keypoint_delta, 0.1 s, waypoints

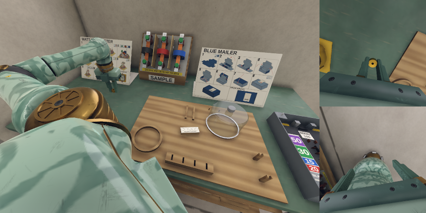R 216 928 -247, -1 100 0, -13 0 -99, 110. L -250 384 528, 1 100 0, 99 -1 -14, 21. Base. Head 58 44. Camera 1369, 0 69 72, 100 0 0

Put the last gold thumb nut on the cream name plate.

R501500500 L421488498478500513522499485 B500500500 E499500
